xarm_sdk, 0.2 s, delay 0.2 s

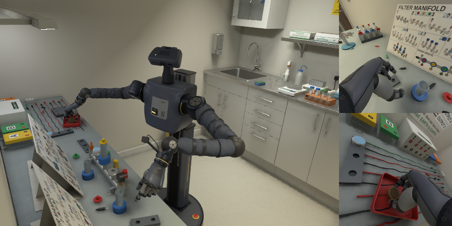R 313 -623 30, 0 0 -100, 70 -72 0, 21, tips 14 22 124, 15 71 125, 6 45 62, -10 43 56, -22 42 51. L 622 329 115, 35 -42 -84, -77 -64 0, 32, tips 15 -15 124, 15 -79 126, 7 -43 74, -10 -40 66, -21 -39 59. Base. Camera 1217 929 793, -73 -57 -38, -63 78 4
right.set_servo_cartesian([312.8, -622.8, 30.0, 179.9, 0.2, 44.1])
right.set_gripper_position(183)
right.move_thumb(13.9, 22.4, 124.2)
right.move_index(15.3, 70.9, 125.1)
right.move_middle(6.4, 45.3, 62.4)
right.move_ring(-10.1, 42.6, 56.1)
right.move_little(-21.9, 41.6, 50.8)
left.set_servo_cartesian([622.2, 328.9, 114.8, -179.9, -33.2, -50.5])
left.set_gripper_position(280)
left.move_thumb(15.1, -14.5, 124.4)
left.move_index(14.6, -79.1, 125.6)
left.move_middle(6.7, -43.1, 74.0)
left.move_ring(-10.1, -40.1, 65.9)
left.move_little(-21.2, -38.8, 59.4)
base.move(0.0, 0.0, 0.0)

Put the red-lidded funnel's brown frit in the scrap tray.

right.set_servo_cartesian([313.1, -622.9, 26.6, 179.9, 0.1, 44.6])
right.set_gripper_position(221)
right.move_thumb(13.4, 19.1, 124.4)
right.move_index(15.0, 74.3, 125.4)
right.move_middle(6.4, 44.4, 63.0)
right.move_ring(-10.3, 42.8, 55.9)
right.move_little(-21.3, 41.2, 51.1)
left.set_servo_cartesian([622.1, 329.0, 114.7, -180.0, -33.2, -50.5])
left.move_thumb(15.3, -14.6, 124.5)
left.move_index(14.6, -79.2, 125.6)
left.move_middle(6.7, -43.1, 74.1)
left.move_ring(-10.2, -39.9, 65.9)
left.move_little(-20.9, -38.8, 59.5)
base.move(0.1, 0.0, 0.0)
